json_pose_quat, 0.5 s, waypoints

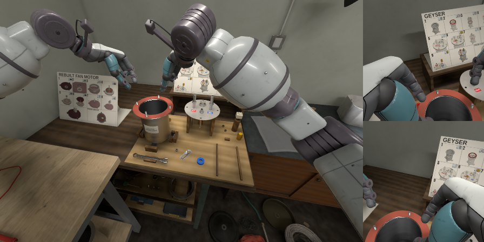R 714 175 342, -1 44 -90, 100 0 -1, 17, tips 21 31 153, 23 84 154, 8 54 92. L 711 321 343, 0 -43 -90, -100 0 0, 19, tips 21 -29 153, 23 -84 155, 8 -54 92. Base. Head 11 40. Camera 227 16 579, 76 14 -64, 19 -98 0
{"right": {"position": [0.714, 0.175, 0.342], "rotation": [0.162, -0.691, -0.687, -0.156], "gripper": 0.017, "thumb": [0.021, 0.031, 0.153], "index": [0.023, 0.084, 0.154], "middle": [0.008, 0.054, 0.092]}, "left": {"position": [0.711, 0.321, 0.343], "rotation": [0.155, 0.689, -0.690, 0.157], "gripper": 0.019, "thumb": [0.021, -0.029, 0.153], "index": [0.023, -0.084, 0.155], "middle": [0.008, -0.054, 0.092]}, "base": [0.000, 0.000, 0.000], "head": [0.189, 0.694]}

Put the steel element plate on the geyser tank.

{"right": {"position": [0.726, 0.154, 0.342], "rotation": [0.161, -0.690, -0.688, -0.156], "gripper": 0.020, "thumb": [0.021, 0.030, 0.153], "index": [0.022, 0.085, 0.154], "middle": [0.009, 0.054, 0.093]}, "left": {"position": [0.723, 0.301, 0.343], "gripper": 0.020, "thumb": [0.022, -0.030, 0.153], "index": [0.023, -0.087, 0.155], "middle": [0.009, -0.054, 0.092]}}
